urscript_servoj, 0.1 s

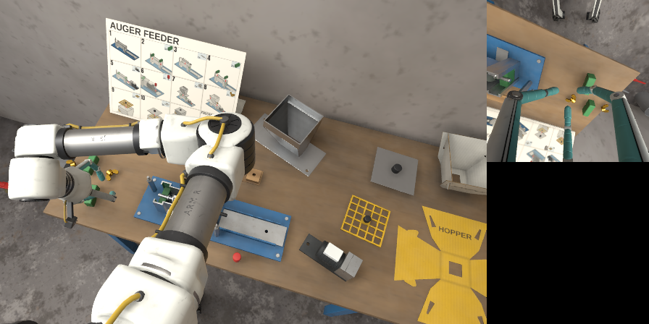R joints 72 24 -94 113 -130 89 -153, 434 2 90, 34 -5 -94, 43 90 10, 43, tips 0 -28 200, 24 14 200, -24 14 200. Torso joints 451. Base. Camera 72 -327 933, 46 -6 -89, -5 -100 4
servoj([1.2549, 0.4250, -1.6461, 1.9724, -2.2673, 1.5595, -2.6651])
rq_move(192)
set_thumb([0.000, -0.028, 0.200])
set_index([0.024, 0.014, 0.200])
set_middle([-0.024, 0.014, 0.200])
set_torso([0.451])
set_base([0.000, 0.000, 0.0000])

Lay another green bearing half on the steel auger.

servoj([1.2844, 0.2786, -1.7065, 1.8270, -2.2466, 1.4984, -2.9099])
rq_move(191)
set_middle([-0.025, 0.014, 0.200])
set_base([0.000, 0.000, 0.0001])
